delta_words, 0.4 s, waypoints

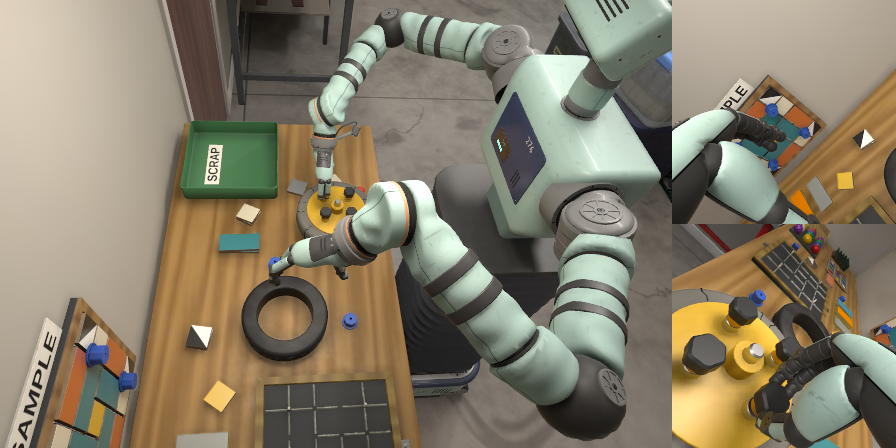R 49 888 708, 0 100 2, -6 2 -100, 21, tips 13 24 104, 20 58 105, 5 56 105. L 14 588 304, 0 100 0, 100 0 7, 81, tips 13 10 103, 20 -89 104, 5 -89 105. Base. Camera 1898, 7 83 56, 100 -9 0

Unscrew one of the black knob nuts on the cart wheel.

R right 2 up 1 near 2 tipnear 1 ccw 51 tipright 1 close 15t501512496i499493498m500492498 L away 1 tipaway 0 B500500500
